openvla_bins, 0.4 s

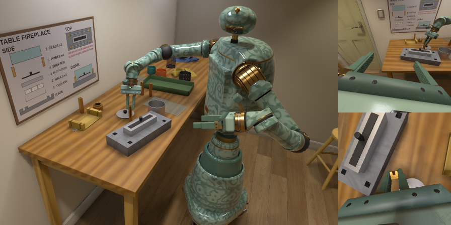R -213 -29 1348, -5 100 6, -100 -5 -2, 18. L 115 33 879, -93 3 36, 35 -17 92, 110. Base. Camera 761, 6 -86 -50

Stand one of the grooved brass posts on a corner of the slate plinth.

148 80 96 126 160 146 23 128 128 128 128 128 128 255 128 128 128
